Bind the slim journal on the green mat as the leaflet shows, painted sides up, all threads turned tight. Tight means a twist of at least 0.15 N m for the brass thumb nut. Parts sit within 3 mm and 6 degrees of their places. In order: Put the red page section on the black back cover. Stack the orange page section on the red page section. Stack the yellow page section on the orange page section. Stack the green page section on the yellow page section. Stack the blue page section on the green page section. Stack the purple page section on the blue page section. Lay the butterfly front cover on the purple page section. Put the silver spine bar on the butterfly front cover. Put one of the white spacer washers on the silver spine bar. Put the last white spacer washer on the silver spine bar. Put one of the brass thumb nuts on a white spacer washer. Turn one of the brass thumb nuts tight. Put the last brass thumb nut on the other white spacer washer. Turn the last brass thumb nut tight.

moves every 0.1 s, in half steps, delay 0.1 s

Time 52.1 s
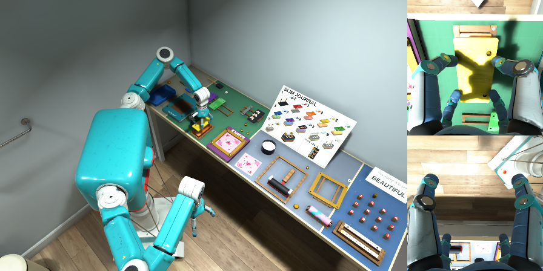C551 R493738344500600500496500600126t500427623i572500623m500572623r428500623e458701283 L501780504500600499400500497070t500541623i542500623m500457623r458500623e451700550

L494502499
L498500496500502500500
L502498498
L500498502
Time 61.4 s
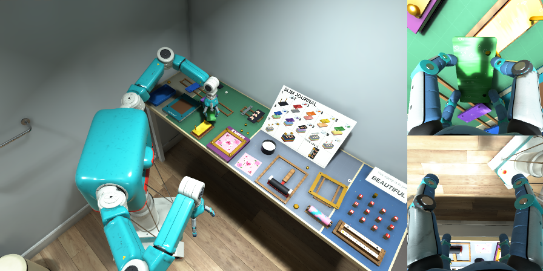C551 R493738344500600500496500600126t500427623i572500623m500572623r428500623e458701283 L513776517500600500421500439069t500539623i543500623m500457623r459500623e452700549

L478500432500584500500e519494486
L481500446500570500500
L486498459498550500500
L490500479498526502500
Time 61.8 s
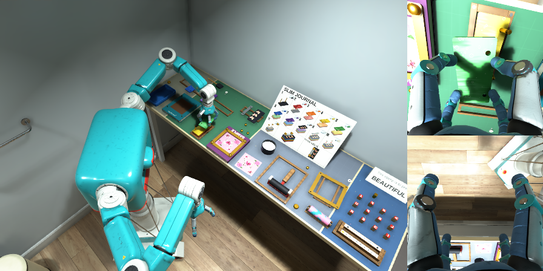C551 R493738344500600500496500600126t500427623i572500623m500572623r428500623e458701283 L509777504501600500400501491069t500539623i543500623m500457623r459500623e455699547

L495498494500508500500
hold
L500496500
L496496500
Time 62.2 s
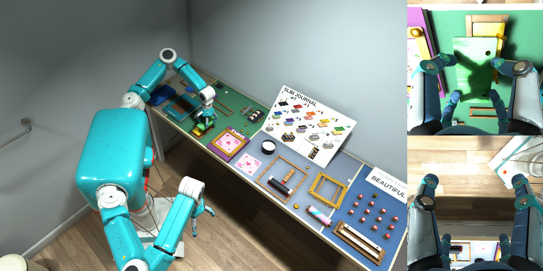C551 R493738344500600500496500600126t500427623i572500623m500572623r428500623e458701283 L508777502500600500400500498069t500539623i543500623m500457623r459500623e455700547

L482496504
L467496507
L463498507
L470500505
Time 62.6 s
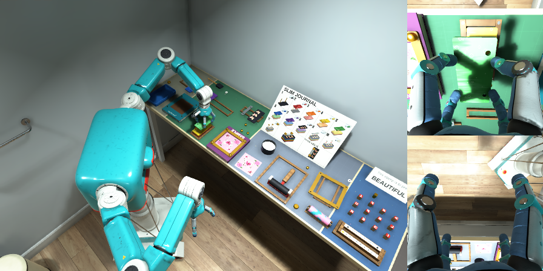C551 R493738344500600500496500600126t500427623i572500623m500572623r428500623e458701283 L503777503501600500400501498069t500539623i543500623m500457623r459500623e451699549

L484504501
L494506501
L498506500
L498504500
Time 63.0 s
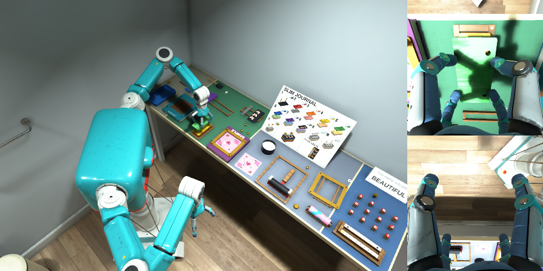C551 R493738344500600500496500600126t500427623i572500623m500572623r428500623e458701283 L501778504501600500400501498069t500539623i543500623m500457623r459500623e450700550

L500504500
L500504500
hold
hold
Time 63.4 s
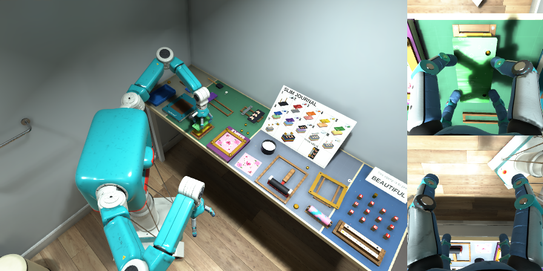C551 R493738344500600500496500600126t500427623i572500623m500572623r428500623e458701283 L501780504500600500400500498069t500539623i543500623m500457623r459500623e451700550

hold
L500502502
L500508502
L496506500
L494502499
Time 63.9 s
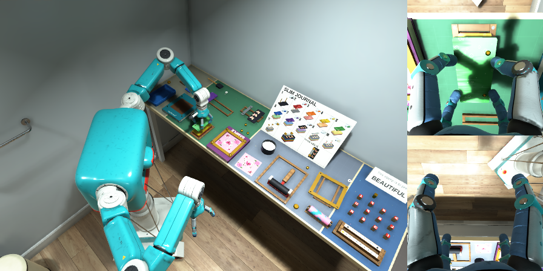C551 R493738344500600500496500600126t500427623i572500623m500572623r428500623e458701283 L501781504500600500400500498069t500539623i543500623m500457623r459500623e451701550

L498500496
L502500498500502500500
L500498502500500500500
L496498504500498500500
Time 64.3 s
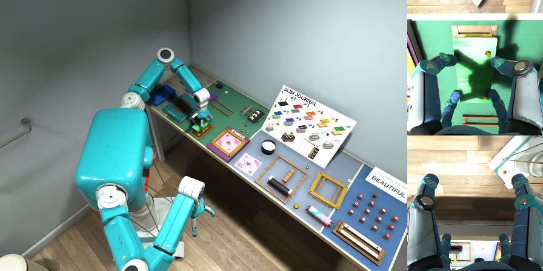C551 R493738344500600500496500600126t500427623i572500623m500572623r428500623e458701283 L501781504500600500400500498069t500539623i543500623m500457623r459500623e451701550

L496498500
L497500494
L500502496
L500502500
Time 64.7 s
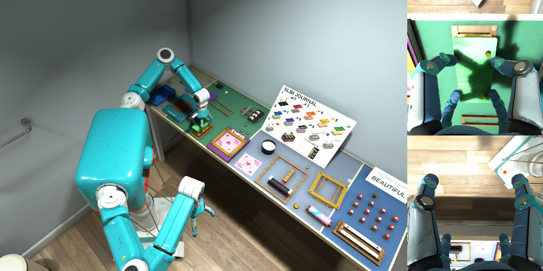C551 R493738344500600500496500600126t500427623i572500623m500572623r428500623e458701283 L501782503500600500400500498069t500539623i543500623m500457623r459500623e451701550

L498500502
hold
hold
hold
L500516500
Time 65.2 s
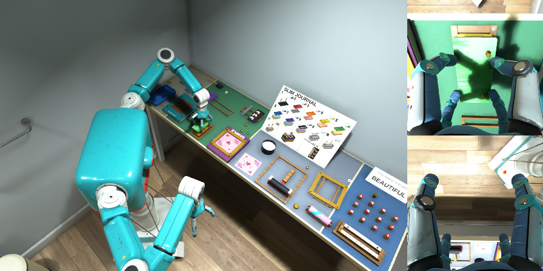C551 R493738344500600500496500600126t500427623i572500623m500572623r428500623e458701283 L501782504500600500400500498069t500539623i543500623m500457623r459500623e451701550

L500532500e514508495
L498532502
L500520500
L498510500
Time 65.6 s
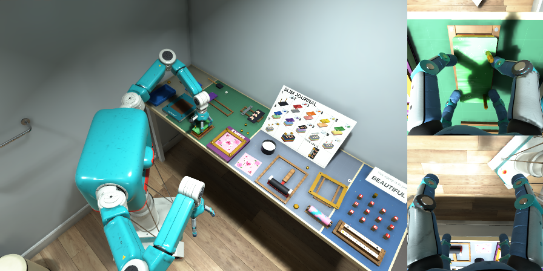C551 R493738344500600500496500600126t500427623i572500623m500572623r428500623e458701283 L501788504500600500400500498069t500539623i543500623m500457623r459500623e454703549

L498502500
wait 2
Lt500477493i463500488m500536488r535500488
L498496500t500491498i480500496m500520496r518500496
L498494500t500508500i502500500m500498500r496500500
Lt500514500i510500500m500490500r488500500
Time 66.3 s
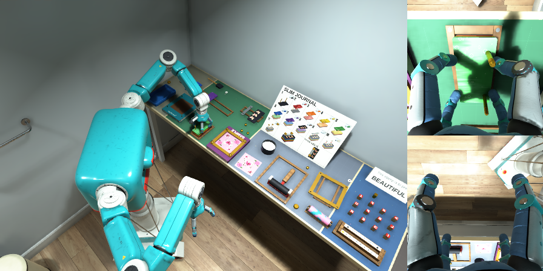C551 R493738344500600500496500600126t500427623i572500623m500572623r428500623e458701283 L501789504500600500400500498069t500539623i543500623m500457623r458500623e453703549

L500494500t500516500i512500500m500488500r486500500
L500490500t500509500i510500500m500491500r490500500
L500470500t500502500i504500500m500497500r496500500
L498446502500498500500
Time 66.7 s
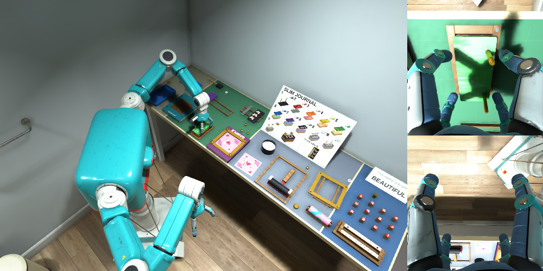C551 R493738344500600500496500600126t500427623i572500623m500572623r428500623e458701283 L501787504500600500400500498094t500554623i554500624m500447623r446500623e453702550

L496434516500486500500i499500500
L492436539500470500500r501500500
L488458567500446500500
L486484590500428500500
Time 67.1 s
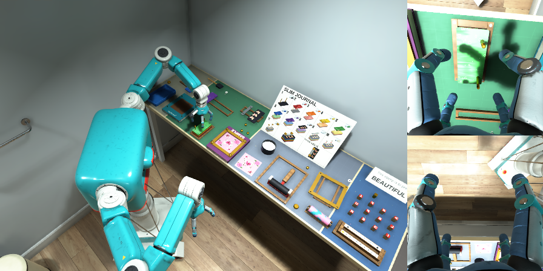C551 R493738344500600500496500600126t500427623i572500623m500572623r428500623e458701283 L500775510500600500402500482093t500553623i553500624m500447623r446500624e443699553

L483498600500418500500
L483498600500418500500
L483498602502418500500
L485498600502418500500
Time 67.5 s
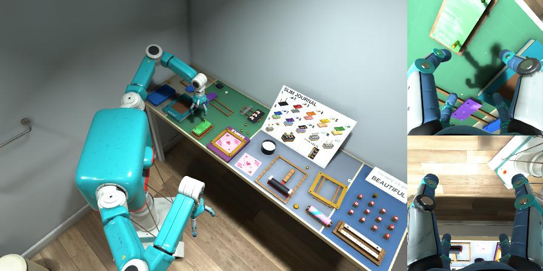C551 R493738344500600500496500600126t500427623i572500623m500572623r428500623e458701283 L497774531500600500430500429093t500553623i553500624m500447623r447500624e431701558

L485498600500418500500
L483498602500418500500
L483498602502418500500
L483498600502418500500
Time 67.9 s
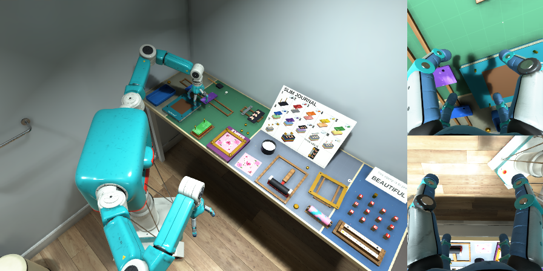C551 R493738344500600500496500600126t500427623i572500623m500572623r428500623e458701283 L494774554500600500485500401093t500553623i553500624m500447623r447500624e423702560

L483498600500420500500
L485498602500418500500
L483498602502418500500
L483496602502418500500e518500498
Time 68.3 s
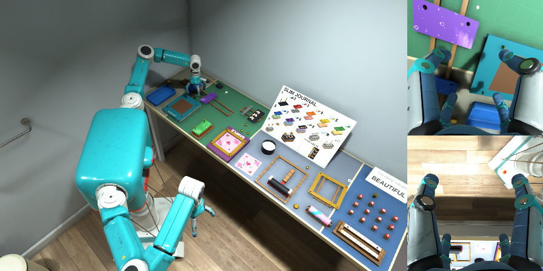C551 R493738344500600500496500600126t500427623i572500623m500572623r428500623e458701283 L491774576500600499545499411093t500553623i553500624m500447623r447500624e422703560

L483498600502418500500
L487500596502418500500
L487518580502420500500
L492534561502424500500
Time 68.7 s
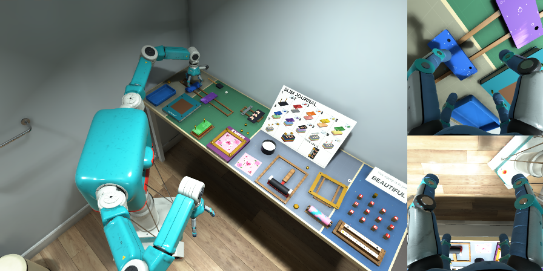C551 R493738344500600500496500600126t500427623i572500623m500572623r428500623e458701283 L488775597500600500589500454093t500553623i553500624m500447623r447500624e429705560

L493542535502436500500
L495540514502452500500
L498522504502476500500
L498506502500492500500
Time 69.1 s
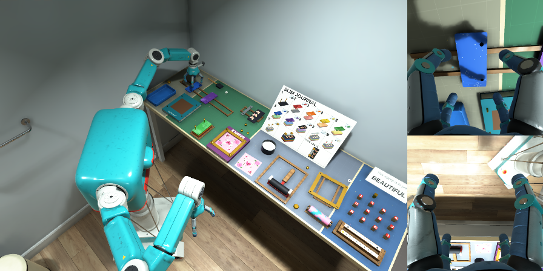C551 R493738344500600500496500600126t500427623i572500623m500572623r428500623e458701283 L487784603500600500600500495093t500553623i553500624m500447623r447500624e433708559

hold
hold
L498512500500504500500
L496526502
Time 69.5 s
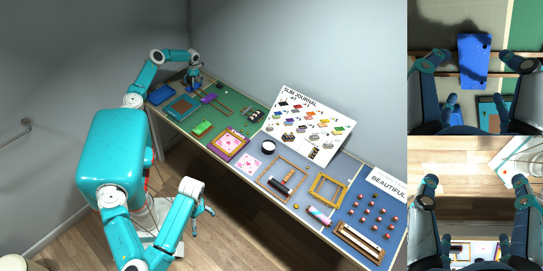C551 R493738344500600500496500600126t500427623i572500623m500572623r428500623e458701283 L487785604500600500600500496093t500553623i553500624m500447623r447500624e434709559

L496530502
L498524502t500496500i497500500m500504500r503500500
L498520500500502500500t500489500i489500500m500512500r511500500
L498518500t500489500r511500500
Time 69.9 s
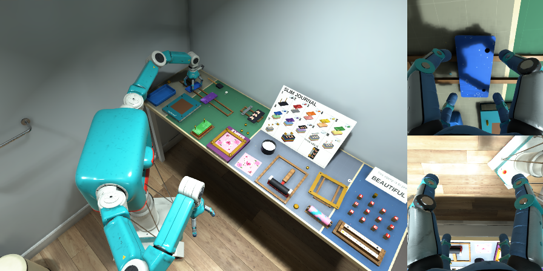C551 R493738344500600500496500600126t500427623i572500623m500572623r428500623e458701283 L487791604500600500600500495089t500551623i552500624m500449623r448500624e436712559

L500510500t500492500i489500500m500512500r511500500
Lt500496500i490500500m500505500r510500500
Lt500496500i495500500m500501500r505500500
Lt500496500i500500499r501500500
